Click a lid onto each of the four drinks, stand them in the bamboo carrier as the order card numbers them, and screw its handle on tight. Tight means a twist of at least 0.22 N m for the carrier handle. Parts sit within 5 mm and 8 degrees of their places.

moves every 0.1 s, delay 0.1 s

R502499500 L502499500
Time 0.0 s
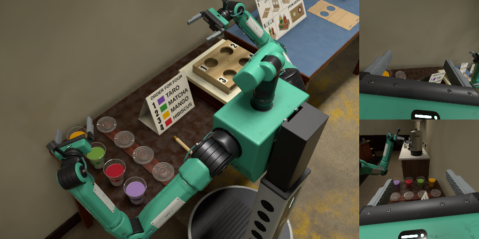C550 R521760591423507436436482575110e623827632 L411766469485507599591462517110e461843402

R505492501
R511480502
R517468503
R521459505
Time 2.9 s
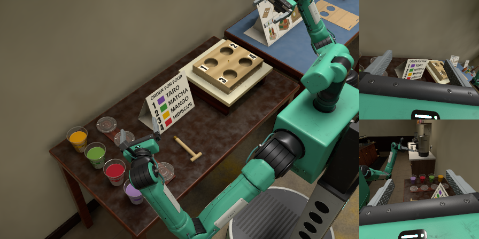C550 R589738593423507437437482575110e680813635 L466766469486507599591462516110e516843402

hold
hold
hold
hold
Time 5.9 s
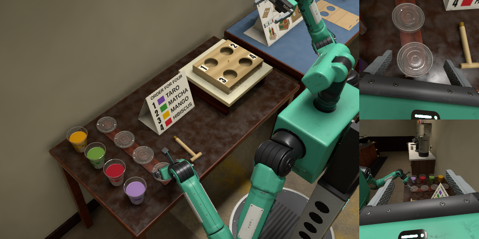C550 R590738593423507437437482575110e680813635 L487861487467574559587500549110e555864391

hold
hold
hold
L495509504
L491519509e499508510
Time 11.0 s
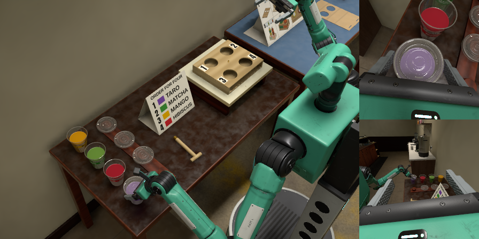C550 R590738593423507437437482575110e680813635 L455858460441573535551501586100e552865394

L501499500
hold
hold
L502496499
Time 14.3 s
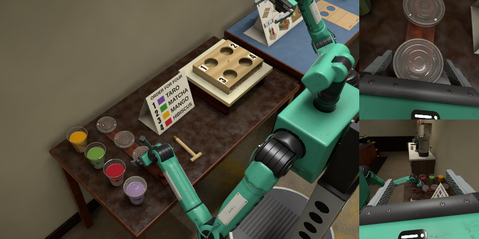C550 R590738593423507437437482575110e680813635 L460875512453574548572500569108e535868415

hold
hold
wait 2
L499486497
L496472494500499500500
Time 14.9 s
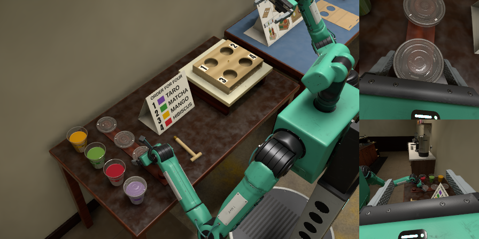C550 R590738593423507437437482575110e680813635 L460875512454574548572500569098e534867415

L493461491500498500500
L490455489500497500500
L486454484500496500500
L481459478500495500500e481485501
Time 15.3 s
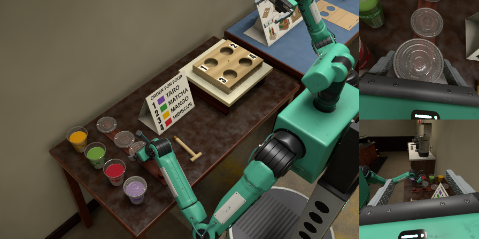C550 R590738593423507437437482575110e680813635 L456858508452574547569500572098e526861414

L474469471500494500500e486487498
L469480467500492500500
L466491463500491500500
L467500463500491500500
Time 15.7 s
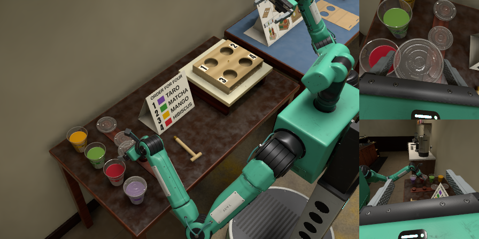C550 R590738593423507437437482575110e680813635 L444846496448574541562500579098e521855411

L472505468500492501500
L478506476500494501500
L488503487e500501501
L497501496
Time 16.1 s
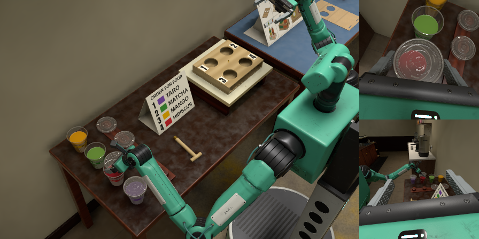C550 R590738593423507437437482575110e680813635 L433848484444574536554500584098e522854408

L501500499499499500500
hold
L501498500
L501500500
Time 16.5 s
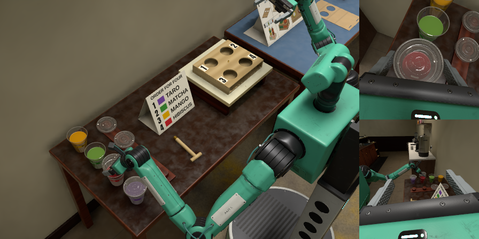C550 R590738593423507437437482575110e680813635 L432849483443575535553500585098e522854409

L501507500
L501514501
L501516501
L501515500
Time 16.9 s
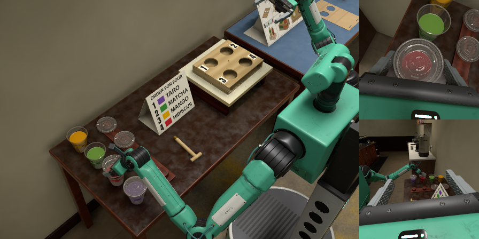C550 R590738593423507437437482575110e680813635 L432852483443575535553500585098e523855409

L501511500
L501507500
L500505499
L501506499
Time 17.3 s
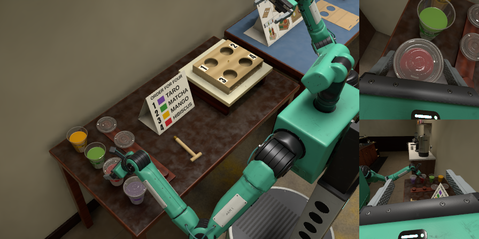C550 R590738593423507437437482575110e680813635 L432857483443574535553501585098e525857408

L501508500
L501511500
L501513500
L501513500
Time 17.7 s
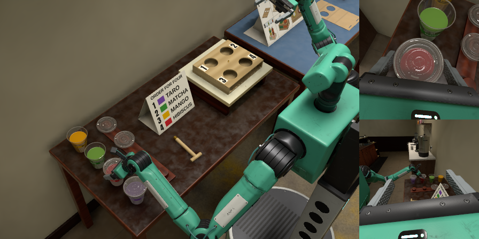C550 R590738593423507437437482575110e680813635 L432858483441573535552502585099e526858408

hold
hold
hold
L501505499
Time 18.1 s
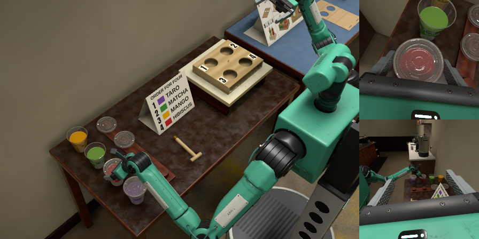C550 R590738593423507437437482575110e680813635 L432858483442573536553500585098e526858408

L501499499499500499512
L501498500
hold
hold
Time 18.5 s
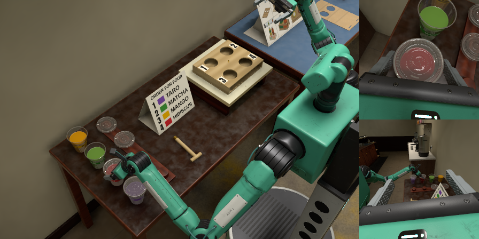C550 R589738593423507437437482575110e680813635 L432858483443574536552500585098e526858408

L501498499
hold
L501496499
L501485500
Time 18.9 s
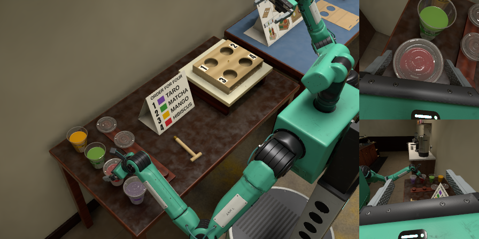C550 R590737593423507437437482575110e680813635 L432858483443574535553500585110e526857408

L501473503e487492507
L503470516e482492517
L505474532e479493527
L505484544500499500500e480496535
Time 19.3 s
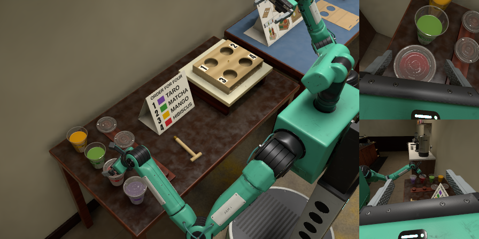C550 R590737593423507437437482575110e680813635 L432848488443574535553500585110e519854414

L505493550e484500540
L506497552500499500500e487501543
L507498552e489500542
L507504550500499500500e488494532
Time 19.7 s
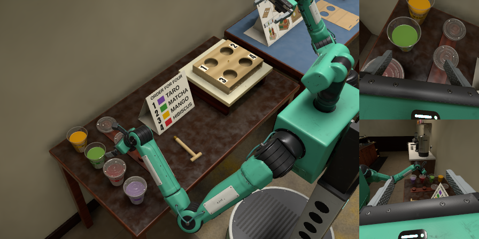C550 R589738593423507437437482575110e680813635 L434845507442574534551500586110e514854427

L506513547e487490521
L504527537501499500500e494495512
L503538528e503505510
L502538520e502503504
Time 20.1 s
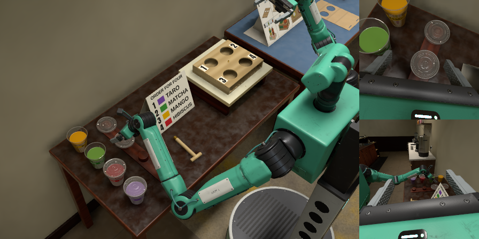C550 R590738593423507437437482575110e680813635 L436851528442575533550500587110e509852437

L502531514e500501501
L501517506e500501501
hold
hold
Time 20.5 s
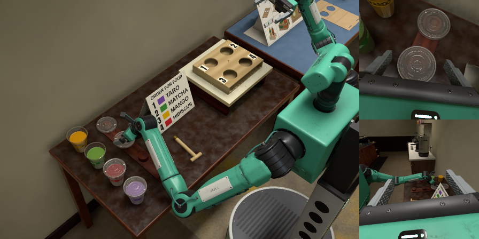C550 R590738593423507437437482575110e680813635 L436865534442574533550500587110e510853438

hold
L500511499
L500523499
L500525499
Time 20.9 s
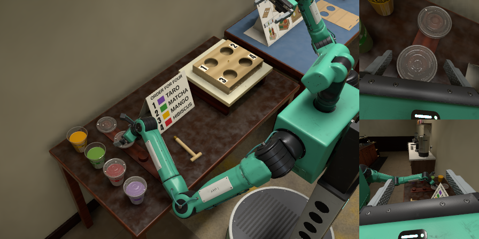C550 R590738593423507437437482575110e680813635 L436870534442574534550500587110e511854438

L500520499
L501511499
hold
hold
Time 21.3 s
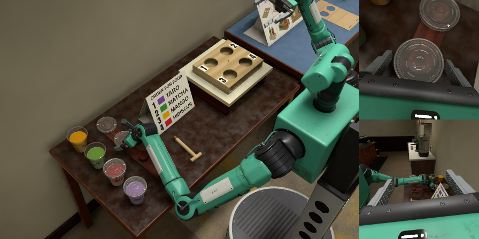C550 R590738593423507437437482575110e680813635 L436876534442574534550500587110e513856437

L500499499500500500478
hold
hold
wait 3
L499487497500499500500
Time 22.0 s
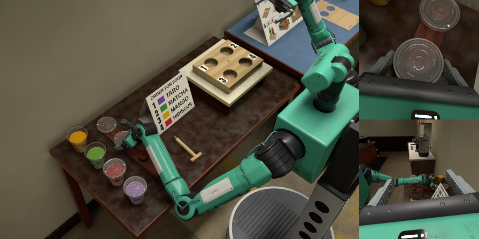C550 R590738593423507437437482575110e680813635 L436876534442574534550500587100e513856437

L496473495500498500500
L493460492500496500500
L491454488500495500500
L486454484500493500500e481474497
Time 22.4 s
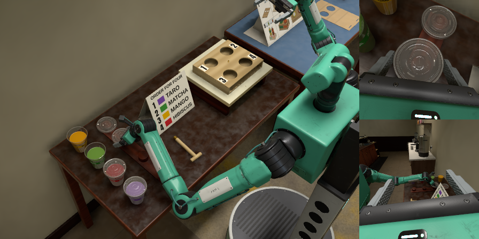C550 R590738593423507437437482575110e680813635 L434866532441574532547500588100e510853437

L481458479500491500500e481472495
L474468471500488500500e483473492
L470480466500486500500e486476490
L466491462500485500500e491482491
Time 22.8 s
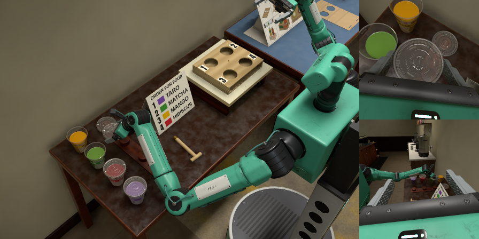C550 R590738593423507437437482575110e681813635 L426848523437574523535500594100e502841435

L466500462500485500500e492482490
L471505467500486500500e494486492
L479505475500489501500e495489495
L489503487500494501500e497493498
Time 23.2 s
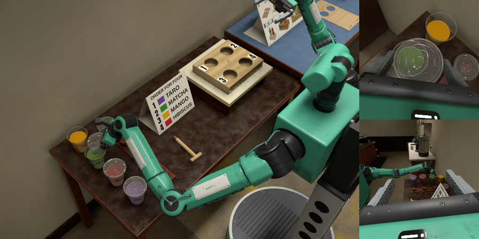C550 R590738593423507437437482575110e681813635 L411848508434575509513500599100e499834430

L497500495
hold
hold
hold
